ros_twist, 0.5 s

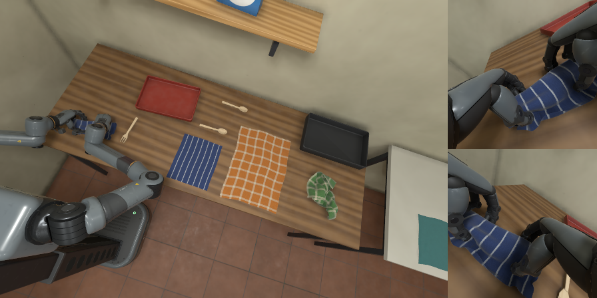R 523 29 18, -1 21 -98, 98 21 4, 50, tips 17 11 124, 26 78 125, 6 77 124, -13 40 67. L 505 139 18, 5 -22 -98, -100 -7 -4, 47, tips 17 -14 124, 26 -76 125, 6 -77 125, -13 -41 67. Base. Camera 160 -585 1146, 35 -2 -94, 24 -96 11

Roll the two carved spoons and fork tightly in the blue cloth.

right_twist: {linear: {x: -0.012, y: -0.004, z: -0.001}, angular: {x: 0.00, y: 0.00, z: -0.02}}
right_gripper: {position: 0.033}
right_thumb: {thumb_x: 0.000, thumb_y: 0.006, thumb_z: 0.000}
right_index: {index_x: -0.001, index_y: -0.012, index_z: -0.001}
right_middle: {middle_x: 0.000, middle_y: -0.008, middle_z: -0.001}
right_ring: {ring_x: 0.000, ring_y: -0.001, ring_z: -0.002}
left_twist: {linear: {x: -0.011, y: -0.001, z: -0.001}, angular: {x: -0.01, y: 0.00, z: 0.02}}
left_gripper: {position: 0.023}
left_thumb: {thumb_x: 0.002, thumb_y: -0.016, thumb_z: -0.004}
left_index: {index_x: -0.002, index_y: 0.008, index_z: -0.002}
left_middle: {middle_x: 0.000, middle_y: 0.010, middle_z: -0.003}
left_ring: {ring_x: 0.000, ring_y: 0.000, ring_z: -0.005}
cmd_vel: {linear: {x: 0.000, y: 0.000}, angular: {z: 0.000}}
